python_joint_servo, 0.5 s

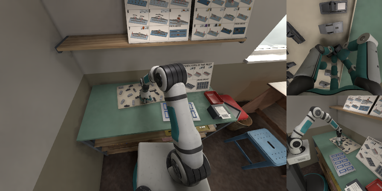R joints -18 43 95 0 42 -123, 600 178 26, 0 0 -100, -78 62 0, 12, tips 0 -15 147, 25 -8 108, 7 11 147, -8 12 147, -25 -9 108. Torso joints 652. Base. Camera 20 189 794, 64 1 -77, 1 -100 0
arm.servo_j([-0.317, 0.742, 1.665, -0.002, 0.735, -2.153])
arm.gripper.move(0.012)
arm.move_thumb(0.000, -0.015, 0.147)
arm.move_index(0.025, -0.008, 0.108)
arm.move_middle(0.007, 0.011, 0.147)
arm.move_ring(-0.008, 0.012, 0.147)
arm.move_little(-0.025, -0.009, 0.108)
torso.move(0.652)
base.move(0.000, 0.000, 0.000)

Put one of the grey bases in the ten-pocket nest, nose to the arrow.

arm.servo_j([-0.314, 0.688, 1.678, -0.005, 0.775, -1.802])
arm.gripper.move(0.000)
arm.move_thumb(0.000, -0.008, 0.143)
arm.move_middle(0.004, 0.005, 0.144)
arm.move_ring(-0.006, 0.007, 0.144)
arm.move_little(-0.026, -0.008, 0.109)
